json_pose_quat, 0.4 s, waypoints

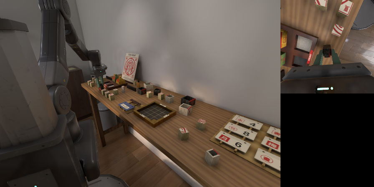R 539 -216 57, -1 0 -100, -63 78 1, 27. Base. Camera -484 -179 396, 86 -31 -41, -36 -93 -6
{"arm": {"position": [0.539, -0.216, 0.057], "rotation": [0.002, 0.334, -0.942, -0.003], "gripper": 0.027}, "base": [0.000, 0.000, 0.000]}

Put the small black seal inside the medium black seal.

{"arm": {"position": [0.512, -0.255, 0.112], "rotation": [-0.001, 0.485, -0.875, -0.001], "gripper": 0.000}}
